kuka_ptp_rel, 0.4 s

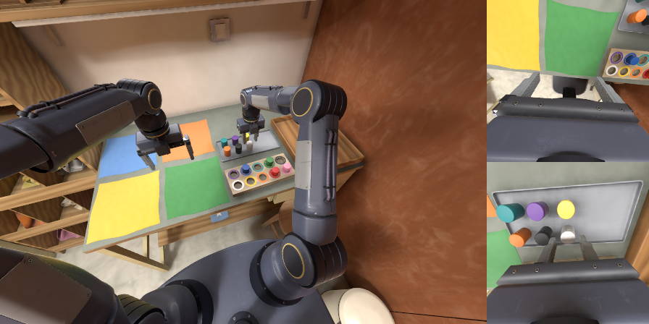R joints 3 46 1 71 -23 64 8, 582 -255 72, 0 0 -100, -1 -100 0, 46. L joints -33 26 -6 89 -16 75 33, 441 67 228, 0 0 -100, 0 -100 0, 110. Torso joints 468. Base. Camera 43 -26 674, 57 -21 -80, -34 -94 0

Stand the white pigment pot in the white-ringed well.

R: PTP_REL {A1 0.64, A2 1.86, A3 -0.42, A4 0.85, A5 -0.30, A6 -2.87, A7 0.21}
